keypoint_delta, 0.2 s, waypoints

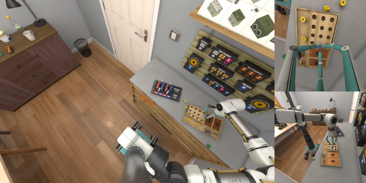R 599 945 197, 0 100 0, 79 0 61, 27, tips 0 -20 199, 17 10 199, -17 10 199. Base. Camera 1045, -1 91 40, 100 1 0

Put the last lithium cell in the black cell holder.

R504507496504501502497500497t500501500i500500500m501499500 B500500500
